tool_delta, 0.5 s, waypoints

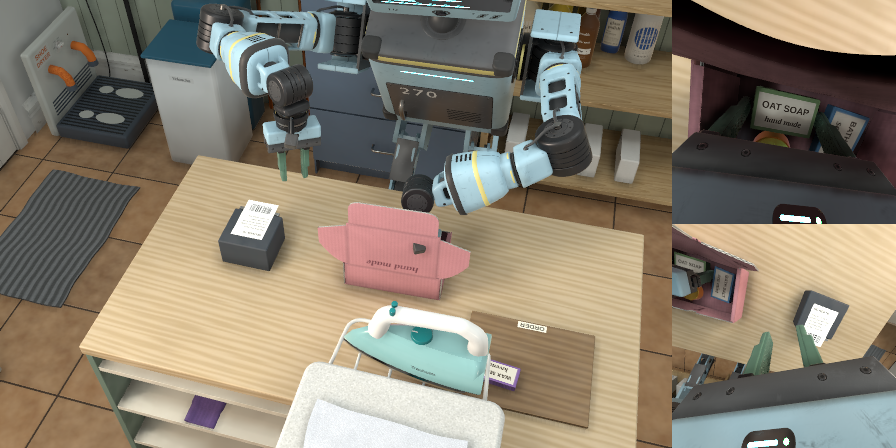R -132 1110 1194, -3 99 -14, -96 -7 -27, 34. L 116 1343 1093, -7 96 -27, -97 0 23, 88. Base. Camera 1363, -3 73 68, 100 4 0

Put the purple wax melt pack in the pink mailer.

R500500500500500500500 L521494419500500500500 B500500500
